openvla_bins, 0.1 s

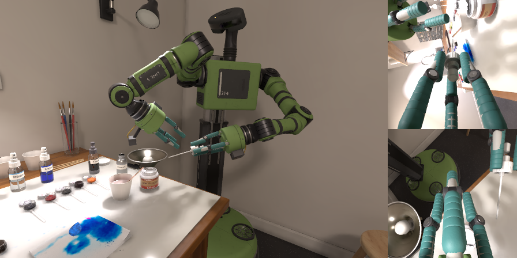R -57 37 698, 65 58 49, 61 -1 -80, 35. L 8 63 646, -96 26 -12, 13 77 63, 25. Camera 353, 5 -97 -23

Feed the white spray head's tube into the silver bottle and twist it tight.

127 127 143 140 149 125 89 131 123 133 133 127 117 0
